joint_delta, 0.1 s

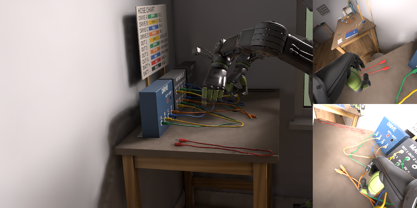R joints 110 50 -108 124 -88 43 -149, 389 -67 71, -15 13 -98, 66 75 -1, 13, tips 17 27 106, 17 67 108, 7 44 74, -10 40 66, -21 39 60. L joints 128 42 -121 111 -94 104 -27, 469 284 137, 24 0 -97, 1 -100 0, 9, tips 18 -30 106, 18 -65 108, 7 -43 74, -10 -40 66, -22 -39 59. Torso joints 256. Base. Camera 201 1583 504, 32 -91 -26, -95 -31 -7

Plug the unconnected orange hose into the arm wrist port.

R486502493502479490505499t500500500i500500500m500500500r500500500l500500500 L500500500500500500500501t499500500i500500499m500500500r500500500l500500500 B500500500
